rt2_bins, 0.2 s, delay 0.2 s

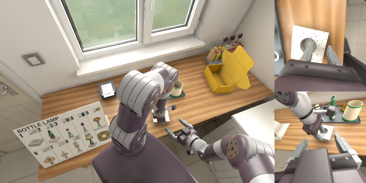R 326 127 146, 15 87 -47, 99 -17 0, 94. L 340 219 42, 23 -9 -97, -57 -82 -6, 46. Base. Head 50 56. Camera -12 56 897, 36 43 -83, 76 -64 0

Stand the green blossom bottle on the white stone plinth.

0 128 129 127 128 128 128 0 141 147 158 122 122 152 110 128 128 128 128 128
